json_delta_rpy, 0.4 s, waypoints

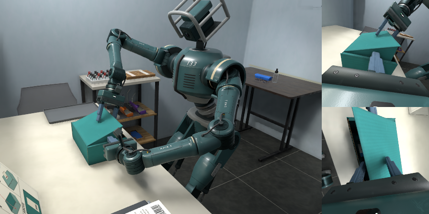R 508 -18 912, 41 31 -86, 90 0 43, 57. L 540 118 891, -1 -100 -9, -100 1 0, 0. Base. Camera 847 943 1374, -50 -78 -37, -85 53 3

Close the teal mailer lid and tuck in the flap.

{"right": {"position": {"x": -0.1, "y": -0.9, "z": -1.5}, "rotation": {"roll": -0.3, "pitch": 2.8, "yaw": -0.3}, "grip": 0.63}, "left": {"position": {"x": -1.0, "y": 3.9, "z": 1.3}, "rotation": {"roll": 1.5, "pitch": 0.5, "yaw": 0.0}}, "base": {"forward": -0.1, "left": 0.0, "turn_left": 0.0}}
